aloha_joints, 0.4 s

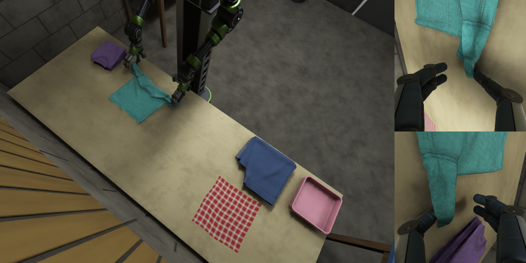R joints -10 -27 91 0 -64 11, 319 -197 47, 64 -1 -77, 76 -2 64, 46, tips 0 -32 146, 12 31 146, -12 31 147. L joints -7 -26 91 0 -65 6, 330 200 48, 64 -1 -77, -77 1 -64, 46, tips 0 32 146, 12 -31 147, -12 -31 147. Torso joints 837. Base. Camera 780 592 1113, -33 -15 -93, -60 79 8
[-0.122, -0.455, 1.582, 0.002, -1.127, 0.106, 0.36, 0.000, 0.032, 0.146, 0.012, -0.031, 0.147, -0.012, -0.031, 0.147, -0.168, -0.478, 1.589, 0.002, -1.108, 0.187, 0.37, 0.000, -0.032, 0.146, 0.012, 0.031, 0.146, -0.012, 0.031, 0.147, 0.837, 0.000, 0.000, 0.000]

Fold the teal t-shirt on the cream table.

[-0.007, -0.479, 1.618, 0.002, -1.140, -0.009, 0.37, 0.000, 0.032, 0.146, 0.012, -0.032, 0.146, -0.012, -0.031, 0.147, -0.027, -0.504, 1.627, 0.003, -1.121, 0.047, 0.37, 0.000, -0.033, 0.146, 0.012, 0.032, 0.146, -0.012, 0.031, 0.147, 0.837, 0.000, 0.000, 0.000]
